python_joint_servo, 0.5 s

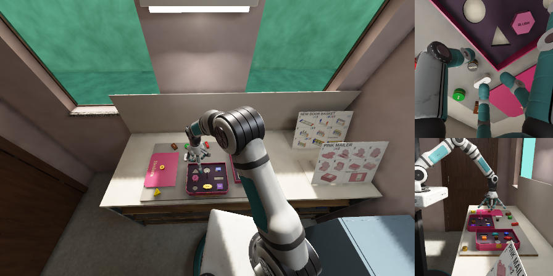R joints -40 43 95 0 43 -59, 492 369 150, -1 -1 -100, -15 99 -1, 51, tips 0 -33 147, 110 -36 132, 20 27 146, -19 27 147, -112 -37 130. Torso joints 738. Base. Camera 19 205 921, 64 13 -76, 20 -98 0
arm.servo_j([-0.704, 0.748, 1.658, 0.001, 0.746, -1.022])
arm.gripper.move(0.051)
arm.move_thumb(0.000, -0.033, 0.147)
arm.move_index(0.110, -0.036, 0.132)
arm.move_middle(0.020, 0.027, 0.146)
arm.move_ring(-0.019, 0.027, 0.147)
arm.move_little(-0.112, -0.037, 0.130)
torso.move(0.738)
base.move(0.000, 0.000, 0.000)

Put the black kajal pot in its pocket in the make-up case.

arm.servo_j([-0.697, 0.981, 1.351, 0.005, 0.809, -1.006])
arm.move_index(0.113, -0.036, 0.129)
arm.move_ring(-0.020, 0.026, 0.147)
arm.move_little(-0.112, -0.037, 0.129)
